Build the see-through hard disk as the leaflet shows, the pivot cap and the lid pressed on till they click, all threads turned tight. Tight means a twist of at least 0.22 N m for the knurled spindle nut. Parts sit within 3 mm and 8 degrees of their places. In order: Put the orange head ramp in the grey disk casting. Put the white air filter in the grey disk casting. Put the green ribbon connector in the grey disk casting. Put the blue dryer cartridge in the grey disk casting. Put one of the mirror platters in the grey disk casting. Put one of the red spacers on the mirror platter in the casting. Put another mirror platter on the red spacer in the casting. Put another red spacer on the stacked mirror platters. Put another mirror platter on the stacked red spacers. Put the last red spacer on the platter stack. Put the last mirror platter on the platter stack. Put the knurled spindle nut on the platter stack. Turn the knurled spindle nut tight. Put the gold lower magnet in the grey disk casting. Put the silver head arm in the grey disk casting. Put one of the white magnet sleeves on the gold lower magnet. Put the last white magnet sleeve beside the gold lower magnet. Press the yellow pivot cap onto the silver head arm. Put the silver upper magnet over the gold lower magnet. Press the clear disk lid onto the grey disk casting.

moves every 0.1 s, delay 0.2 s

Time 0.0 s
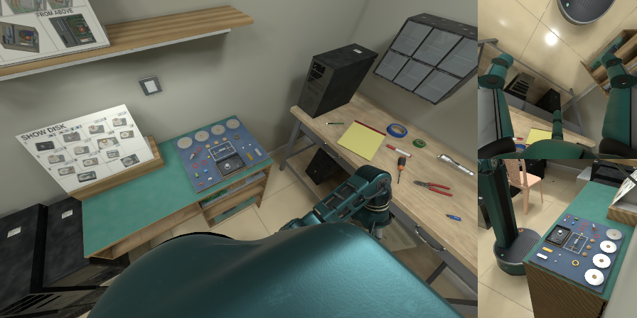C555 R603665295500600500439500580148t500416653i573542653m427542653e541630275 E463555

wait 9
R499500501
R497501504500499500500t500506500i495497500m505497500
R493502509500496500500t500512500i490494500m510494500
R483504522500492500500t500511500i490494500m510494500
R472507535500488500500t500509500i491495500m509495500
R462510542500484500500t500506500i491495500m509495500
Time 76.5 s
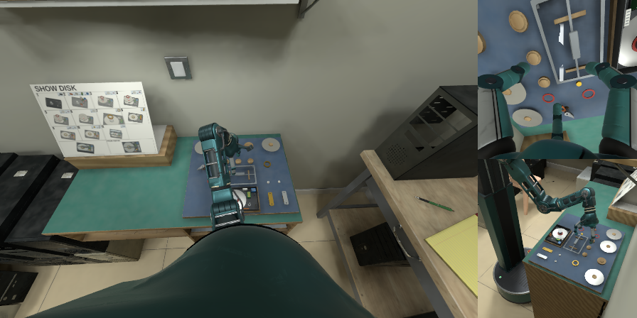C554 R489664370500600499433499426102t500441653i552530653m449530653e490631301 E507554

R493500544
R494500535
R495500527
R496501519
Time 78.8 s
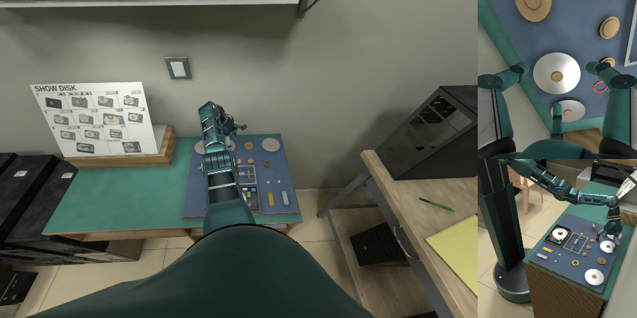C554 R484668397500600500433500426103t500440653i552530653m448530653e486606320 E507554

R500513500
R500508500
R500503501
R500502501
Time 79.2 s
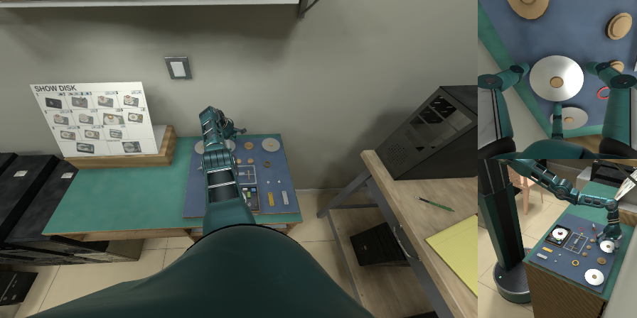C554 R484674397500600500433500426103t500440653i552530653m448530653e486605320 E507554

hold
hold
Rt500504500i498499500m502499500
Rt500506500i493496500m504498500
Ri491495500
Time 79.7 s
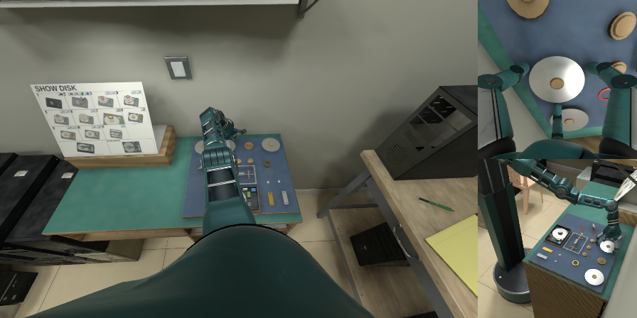C554 R484674398500600500433500426103t500441653i552530653m449530653e486604321 E507554

Ri496498500
Rt500496500i496497500m504498500
Ri496497500m504498500
Rm504498500
Rm504497500
Ri496498500
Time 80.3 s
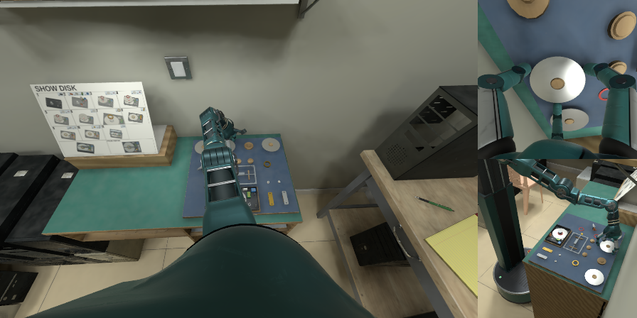C554 R484674398500600500433500426096t500441653i547527652m451528652e486604321 E507554

Rm504497500
Rt500504500
hold
Ri496498500
hold
Rt500502500m504498500
R501499500
R501496499
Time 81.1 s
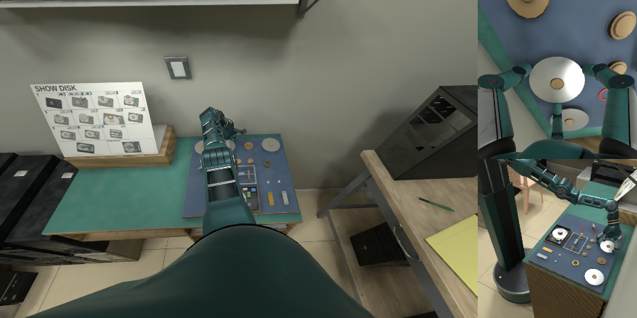C554 R484674398500600500433500426092t500444653i547527652m453527652e486604321 E507554

R501489497500499500500i496498500
R501482494
R502482484500498500500
R504486474i497498500
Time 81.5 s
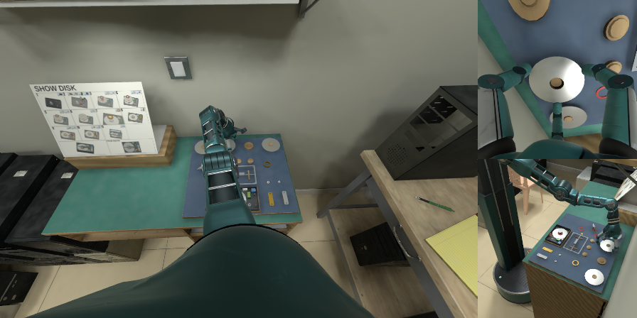C554 R484669396500600500433500425091t500444653i545526652m454527652e487609318 E507554

R506491464499497500500
R507495455499495500500
R509499447499494500500
R509500444499494500500
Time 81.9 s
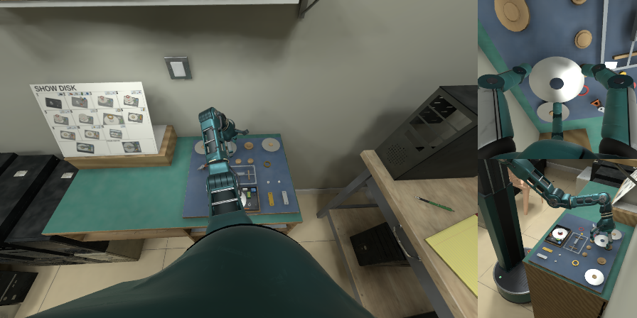C554 R487665382500600501437501422091t500444653i545526652m454527652e489625306 E507554

R509500445499494500500
R509501445499495500500
R509501446499495500500
R509501446499494500500
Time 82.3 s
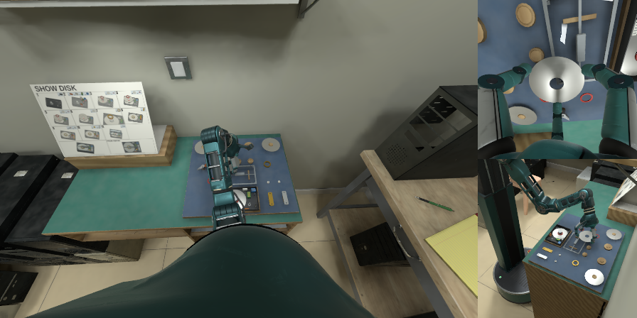C554 R491665359500600501443501418091t500444653i545526652m454527652e493640288 E507554

R508501448499494500500
R508501451498495500500
R507500457498496500500
R506500465499497500500
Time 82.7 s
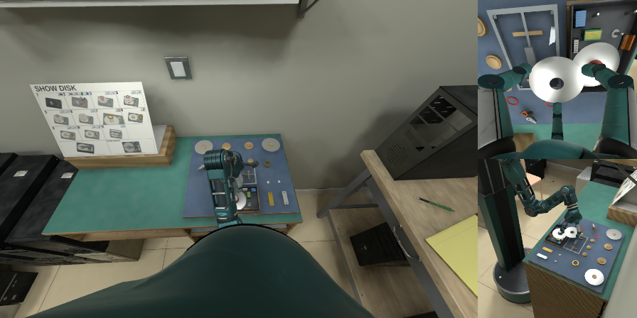C554 R494665337500600501450501413091t500444653i545526652m454527652e497648270 E507554

R504501474499497500500
R503501481
R502501489499499500500
R501500495
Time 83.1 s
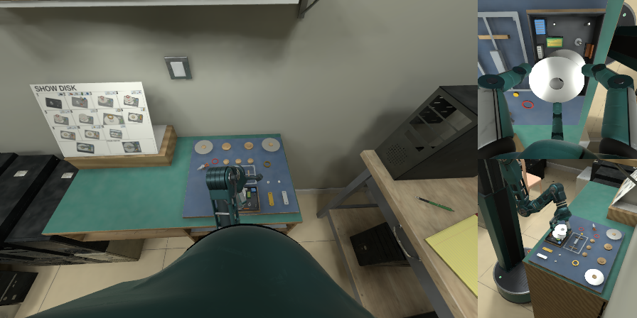C554 R496665325500600500454500411091t500444653i545526652m454527652e499650260 E507554

R500500498
Rm502497500
Ri498498500m502497500
Ri498498500m502497500
Ri498498500m502497500
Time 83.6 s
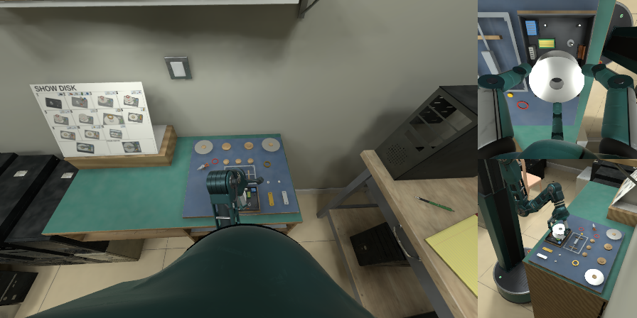C554 R496665323500600500454500411091t500445653i546526653m454527652e500650259 E507554

Rt500503500i498498500m502497500
Ri498498500m502497500
Ri498498500m502497500
Ri497498500m502497500
R500501500m502497500
R500502500i497497500m502497500
R500503499i497497500m502497500
R501505499i497498500m502497500
R500505500i498498500m502497500
R500503500i498498500m502497500
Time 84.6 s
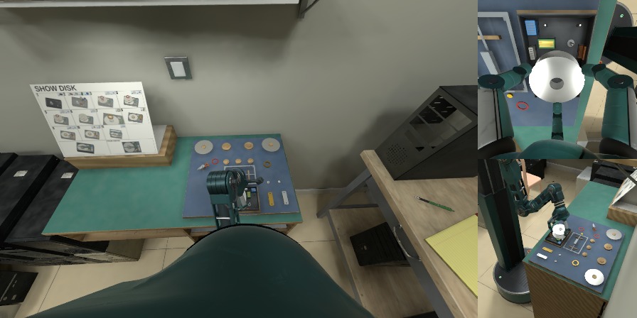C554 R496666323500600500454500411091t500445653i546526653m454527652e500651258 E507554

R500501500i498498500m502497500
Ri497497500m502497500
Ri497497500m502497500
Ri498497500m503497500
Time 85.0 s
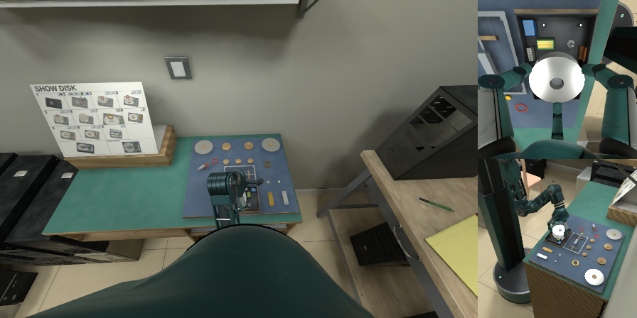C554 R497667323500600500454500411091t500445653i546526653m454527653e500651257 E507554

Ri498498500m503497500
Ri498498500m503497500
Ri498497500m502497500
Ri497497500m502497500
Ri497497500m502497500
Ri498497500m502497500
Ri498497500m502497500
Ri498497500m502497500
Ri498497500m502497500
Ri498497500m502497500
Rt500501500i499499500m501499500
Rt500499500i499500500m501500500
Ri501500500m499501500
Rt500498500i502501500m498501500
Rt500498500i502501500m498501500
Rt500496500i504503500m496502500
Rt500491500i509505500m491505500
Rt500488500i512507500m488507500
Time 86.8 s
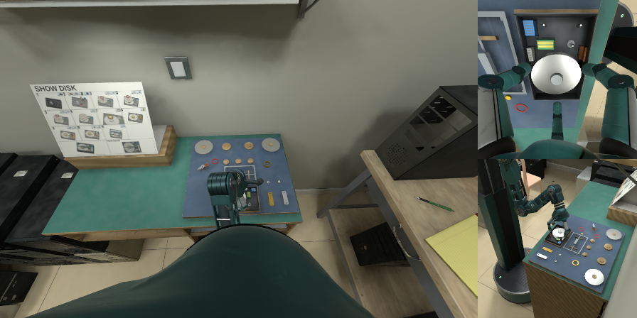C554 R497667323500600500454500411095t500442653i548527653m452528653e500651257 E507554

Rt500492500
Rt500496499
hold
hold
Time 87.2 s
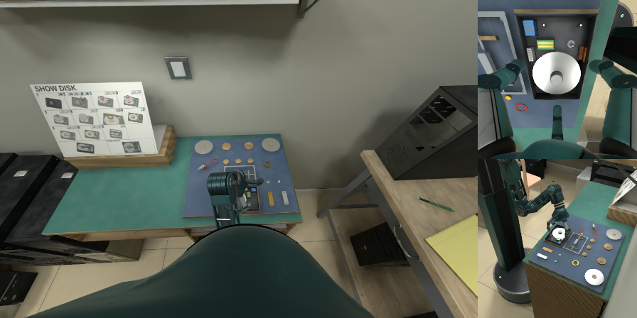C554 R497667323500600500454500411120t500431653i559534653m441534653e500651257 E507554

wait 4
Rt500510501i496498500m504497500
R501499500t500516501i491495500m509495500
R501497500t500514500i491495500m510494500
R500495500t500506500i491495500m510494500
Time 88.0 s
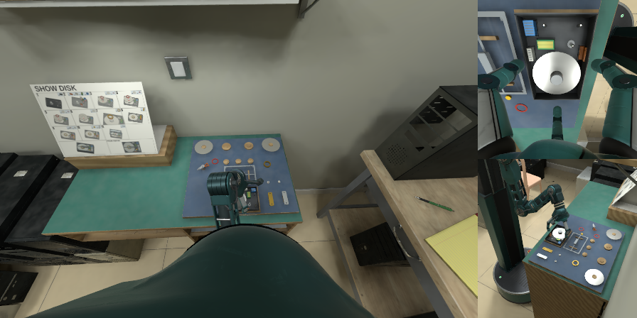C554 R497667323500600500454500411111t500439653i556533653m444533653e500651258 E507554

R499495501i490494500m510494500
R498497502t500501500i490494500m510494500
R493499506t500504499i490494499m510494498
R486500511t500507500i490494494m510494493
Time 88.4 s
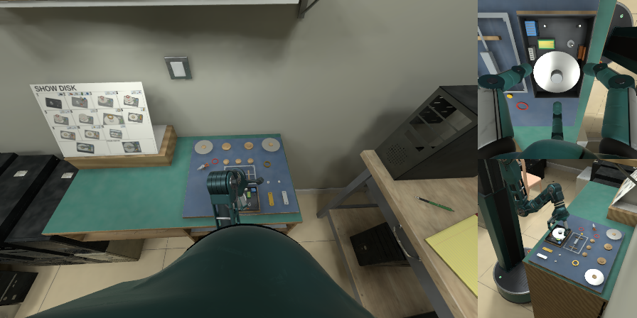C554 R496665324500600500454500411088t500445653i545526653m456526653e500650259 E507554

R475500521t500509500i490494489m510494489
R466500530t500512493i489494485m511494486
R462500533t500512489i490494489m510494490
R463501532t500511486i497498494m503498495
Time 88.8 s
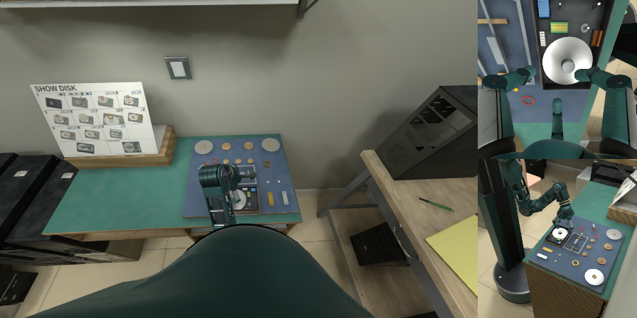C554 R487665332500600500454500411060t500456651i531518642m470518642e495648268 E507554

R467506527501499500500t500512490i497498498m502499498
R473510522t500508496m501499499
R481513516t500499505i497498499m503498499
R487512512t500492506i498499500m502499500
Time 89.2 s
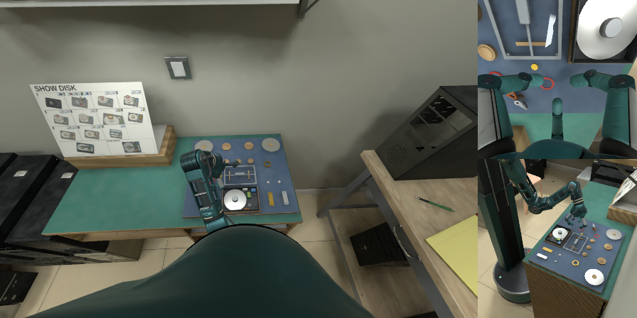C554 R473668343501600500455500411042t500471637i526515636m474515636e488644277 E507554

R493509506t500498498
R497505503t500504494
Rt500506494
Rt500504498
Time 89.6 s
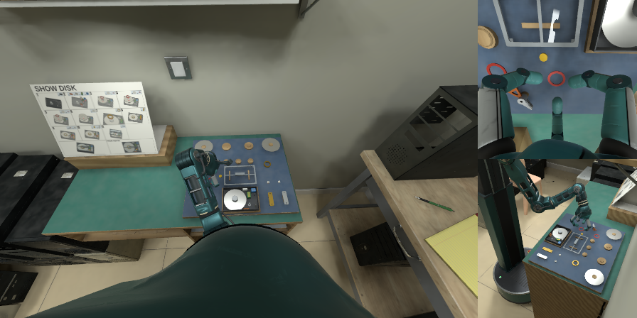C554 R469672347500600500455500411041t500468639i524514636m476514636e487644278 E507554

Rt500503499
R500500500t500502500
Rt500501500
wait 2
R500501500
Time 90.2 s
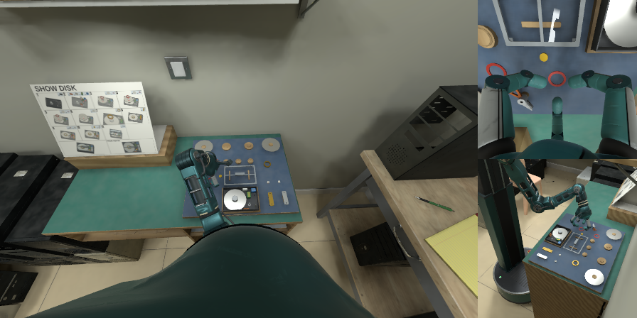C554 R469672347500600500455500411038t500473636i524514636m476514636e487644278 E507554

R500504500
R500509500
R500512500
R500512500
R500510500
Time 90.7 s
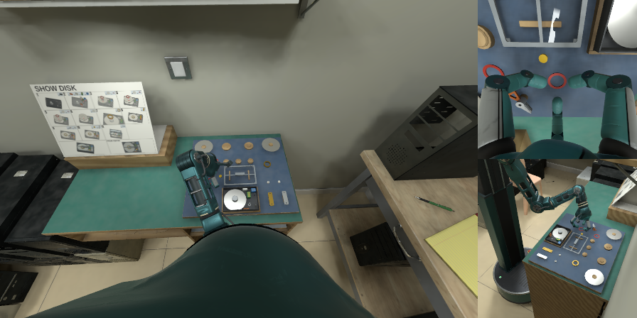C554 R469675347500600500455500411038t500473636i524514636m476514636e487644277 E507554

R500506500
R500503500
hold
hold
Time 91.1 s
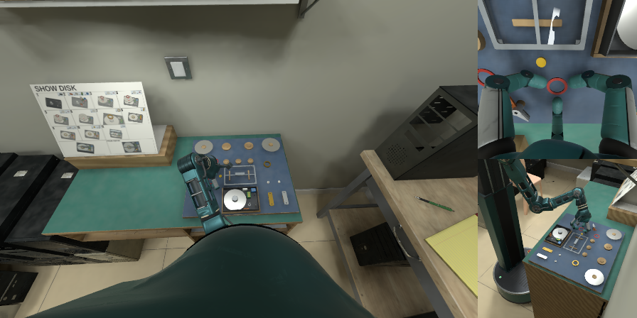C554 R469678347500600500455500411038t500473636i524514636m476514636e488645276 E507554

R500501500t500505500i496498500m504498500
hold
Ri496498500m504498500
Rt500503500i496498500m504498500
Ri496498500m504498500
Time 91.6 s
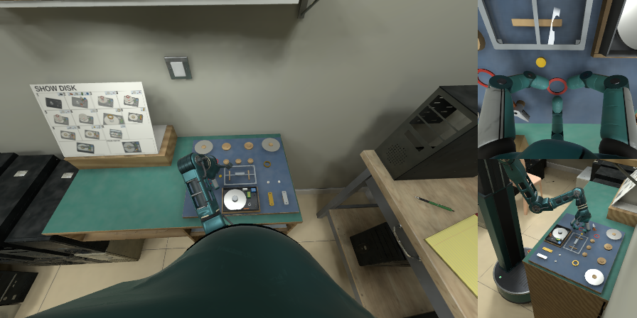C554 R469678347500600500455500411031t500477636i521512636m479512636e488645276 E507554

Rt500503500i496498500m504498500
Rt500499499i499499499m501499499
Rt500500499i497498498m503498498
R500500500
R501497500t500501499i498499499m502499499
R504491497
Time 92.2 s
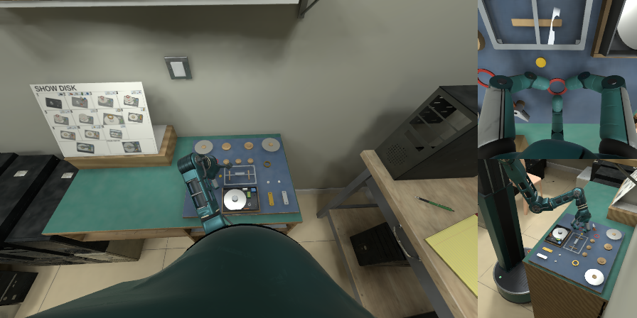C554 R469678347500600500455500411028t500477636i519511636m481511636e488645276 E507554

R509483492
R519481484
R530485474
R537491468
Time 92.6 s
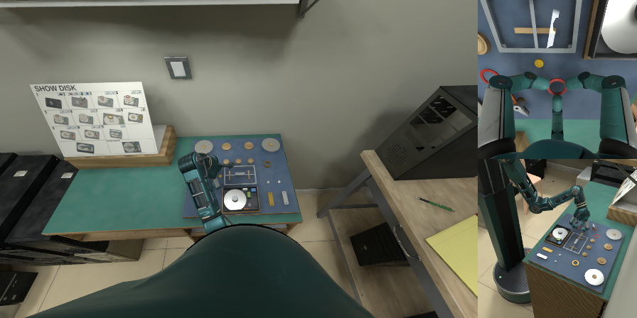C554 R473672343500600501455501411028t500477636i519511636m481511636e490646274 E507554

R539496467
R536499470
R530501474
R523501480
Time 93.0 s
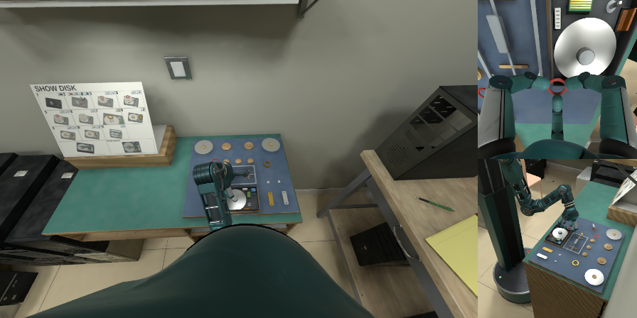C554 R488670330500600501455501411028t500477636i519511636m481511636e497650263 E507554

R516500486
R510500492
R505500496
R502500499499501499500
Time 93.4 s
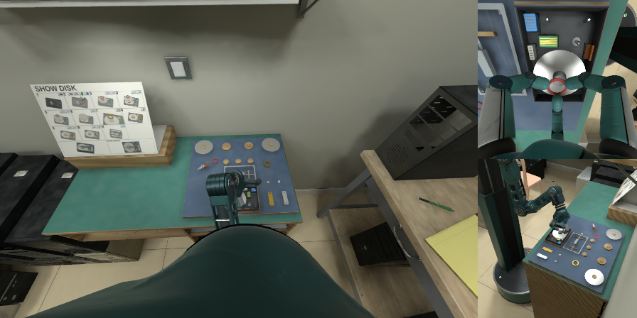C554 R496670324500600501455500411028t500477636i519511636m481511636e500651256 E507554

hold
R500500500500500500500
hold
hold
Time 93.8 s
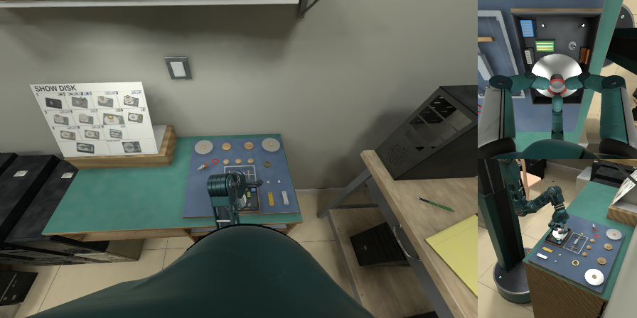C554 R497670323500600500454500411028t500477636i519511636m481511636e500651256 E507554

hold
R500501500
R500502501
R500504501
R500506500
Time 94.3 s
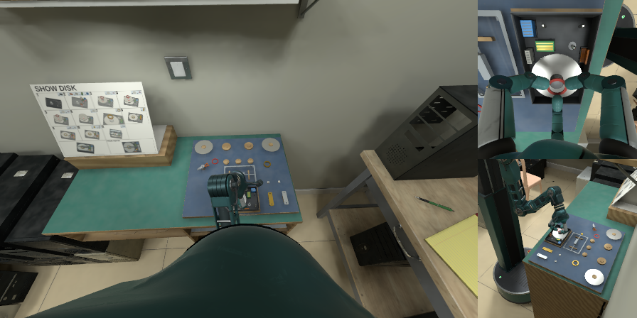C554 R497670323500600500454500411028t500477636i519511636m481511636e500651255 E507554

R500506499
R500505500
R500503500
hold
